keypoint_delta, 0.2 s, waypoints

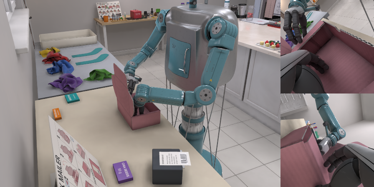R -94 632 1281, -31 72 -62, 32 -53 -78, 45, tips 15 18 125, 21 80 126, 4 76 125. L -35 702 1143, -2 100 0, 39 1 -92, 78, tips 14 0 124, 21 -93 125, 4 -93 125. Base. Camera 718, -1 44 90, 100 3 0

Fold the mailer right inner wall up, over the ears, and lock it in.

R512505482477501530484514514t500500500i501501500m500500501 L504516497500500505503500496t501499501i500501500m500501501 B500500500
